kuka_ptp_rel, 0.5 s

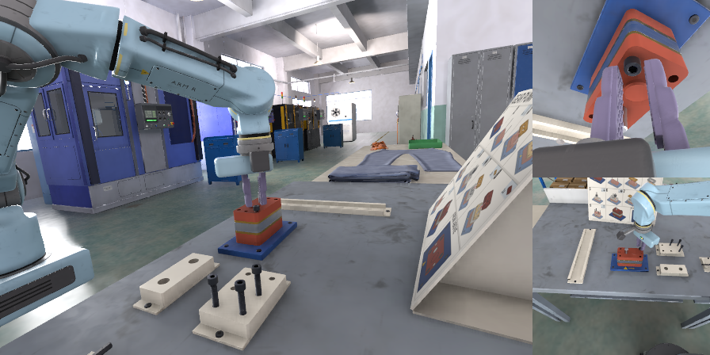R joints -78 -56 -115 86 -78 85 86, 284 -527 103, 0 0 -100, -64 77 0, 17. Torso joints 500. Camera -171 -785 237, 87 46 -18, 45 -89 -8

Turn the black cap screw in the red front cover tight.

PTP_REL {A1 0.70, A2 -0.95, A3 2.52, A4 1.29, A5 -2.56, A6 1.62, A7 -52.24}
